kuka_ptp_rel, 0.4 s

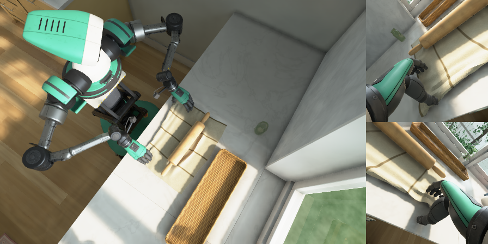R joints 99 70 -95 131 -128 70 -111, 470 -199 929, 2 0 -100, 100 0 2, 75, tips 15 1 124, 21 91 125, 4 91 125, -12 92 121, -27 90 109. L joints 91 56 -87 126 49 -77 75, 488 134 929, 2 -1 -100, -100 -1 -2, 88, tips 14 7 124, 21 -96 125, 4 -96 125, -13 -97 121, -28 -97 106. Torso joints 228. Base. Camera 815 -299 2082, -22 29 -93, 83 55 -2

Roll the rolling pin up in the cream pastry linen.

R: PTP_REL {A1 0.32, A2 0.04, A3 0.31, A4 0.06, A5 0.58, A6 0.32, A7 -0.25}
R: GRIP(63.1)
R: SET_thumb({thumb_x 0.0, thumb_y 5.1, thumb_z -0.2})
R: SET_index({index_x 0.0, index_y -7.8, index_z 0.0})
R: SET_middle({middle_x 0.0, middle_y -5.6, middle_z -0.1})
R: SET_ring({ring_x 0.0, ring_y -8.1, ring_z 0.1})
R: SET_little({little_x 0.3, little_y -7.5, little_z 0.7})
L: PTP_REL {A1 0.32, A2 -0.01, A3 0.34, A4 0.02, A5 0.56, A6 -0.32, A7 -0.23}
L: GRIP(76.6)
L: SET_thumb({thumb_x 0.1, thumb_y -10.4, thumb_z 0.7})
L: SET_index({index_x 0.1, index_y 8.9, index_z 0.1})
L: SET_middle({middle_x 0.0, middle_y 7.1, middle_z 0.0})
L: SET_ring({ring_x 0.0, ring_y 7.2, ring_z 0.0})
L: SET_little({little_x -0.1, little_y 5.2, little_z 2.0})
